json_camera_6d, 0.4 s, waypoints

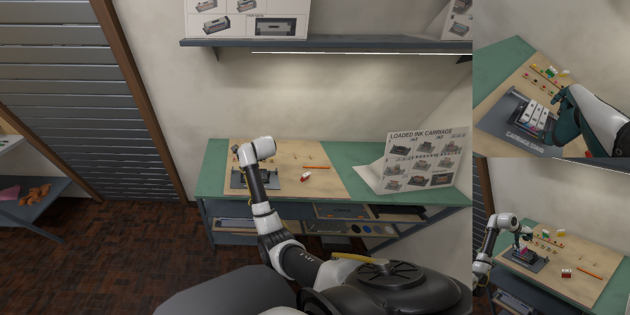R 87 35 751, 0 72 69, 6 -69 72, 40, tips 15 9 124, 15 84 125, 6 43 74, -10 40 66, -22 39 59. Base. Camera 665, 0 -72 -69
{"arm": {"position": [0.087, 0.035, 0.751], "rotation": [-0.998, -0.038, 0.043, 0.057, -0.688, 0.724], "gripper": 0.040, "thumb": [0.015, 0.009, 0.124], "index": [0.015, 0.084, 0.125], "middle": [0.006, 0.043, 0.074], "ring": [-0.010, 0.040, 0.066], "little": [-0.022, 0.039, 0.059]}, "base": [0.000, 0.000, 0.000]}

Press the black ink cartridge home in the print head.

{"arm": {"position": [0.080, 0.035, 0.751], "rotation": [-0.998, -0.043, 0.038, 0.057, -0.687, 0.724], "gripper": 0.016, "thumb": [0.015, 0.026, 0.124], "index": [0.015, 0.068, 0.125], "middle": [0.006, 0.044, 0.074], "ring": [-0.010, 0.040, 0.066], "little": [-0.021, 0.039, 0.059]}, "base": [0.000, -0.001, 0.000]}
